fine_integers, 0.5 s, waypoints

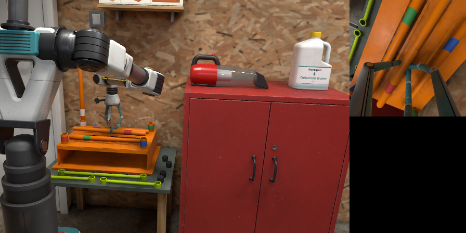R 684 -95 624, 0 1 -100, 100 0 0, 14, tips 0 -28 198, 3 5 199, -4 5 199. Base. Camera -821 -520 1154, 96 6 -28, 7 -100 3
68429,-9534,62425,-22195,-22178,-102,1391,0,-2765,19820,345,516,19924,-357,508,19919,0,0,0

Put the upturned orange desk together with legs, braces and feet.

65565,-1929,74776,-18548,-19148,-5473,4694,0,778,18520,-3217,-2420,17472,3118,-2453,17517,2,2,0
